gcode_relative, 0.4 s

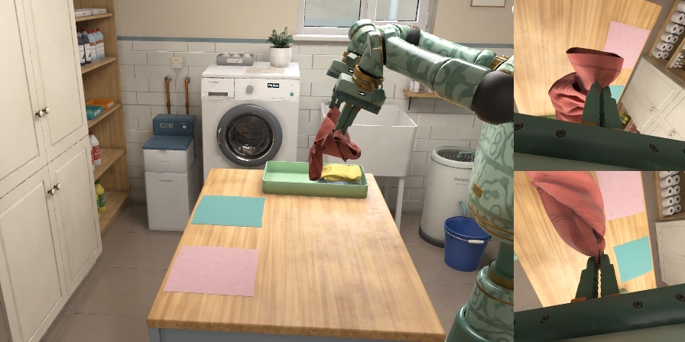R 530 -141 462, 34 15 -93, 94 -3 34, 6. L 537 115 466, 34 -18 -92, 94 1 35, 3. Base. Camera 668 1228 778, 6 -93 -36, -100 -7 1

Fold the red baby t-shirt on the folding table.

T1 G91 G1 X0.4 Y0.1 Z-0.6 A0.0 B0.0 C0.0 S6.9
T2 G91 G1 X0.0 Y0.0 Z0.0 A0.0 B0.0 C0.0 S1.8
